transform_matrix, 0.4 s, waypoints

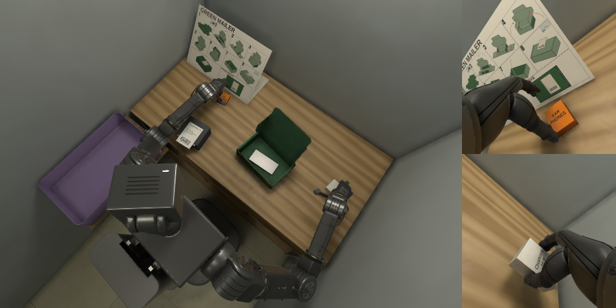R 603 -328 102, 15 -1 -99, 99 -3 15, 50, tips 13 9 105, 19 72 106, 5 72 105, -8 35 47, -18 35 43. L 604 368 99, 13 4 -99, -94 -31 -14, 79, tips 12 7 104, 20 -85 105, 5 -85 106, -8 -33 56, -18 -33 50. Base. Camera 131 -141 1223, 23 22 -95, 70 -72 1
right matrix: 0.031 0.989 0.146 0.603 0.999 -0.030 -0.014 -0.328 -0.009 0.147 -0.989 0.102; gripper: 0.050; thumb: 0.013 0.009 0.105; index: 0.019 0.072 0.106; middle: 0.005 0.072 0.105; ring: -0.008 0.035 0.047; little: -0.018 0.035 0.043
left matrix: 0.313 -0.941 0.130 0.604 -0.950 -0.309 0.044 0.368 -0.001 -0.137 -0.991 0.099; gripper: 0.079; thumb: 0.012 0.007 0.104; index: 0.020 -0.085 0.105; middle: 0.005 -0.085 0.106; ring: -0.008 -0.033 0.056; little: -0.018 -0.033 0.050
base: 0.000 0.000 0.000

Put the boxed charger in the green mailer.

right matrix: -0.095 0.986 0.136 0.518 0.995 0.094 0.015 -0.246 0.002 0.137 -0.991 0.119; gripper: 0.035; thumb: 0.013 0.034 0.100; index: 0.019 0.059 0.105; middle: 0.005 0.059 0.102; ring: -0.009 0.035 0.047; little: -0.018 0.034 0.043
left matrix: 0.313 -0.941 0.130 0.604 -0.950 -0.310 0.045 0.368 -0.002 -0.138 -0.990 0.099; thumb: 0.012 0.007 0.105; ring: -0.008 -0.034 0.055
